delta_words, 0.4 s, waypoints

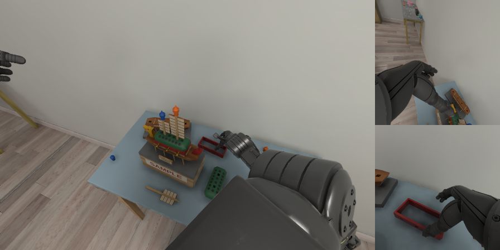R 154 595 438, -37 91 21, 50 0 87, 73, tips 13 -4 104, 20 82 105, 6 82 105, -8 34 55, -18 33 50. L -316 127 266, 53 58 61, 84 -33 -42, 81, tips 13 10 103, 18 -89 104, 3 -90 105, -11 -90 102, -24 -88 86. Base. Head -42 47. Camera 668, 0 73 68, 100 0 0

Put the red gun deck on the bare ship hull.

R left 12 down 47 away 5 tipaway 0 open 1t500499500m500500500r499500500l501500500 L right 0 tipaway 0 B500500500
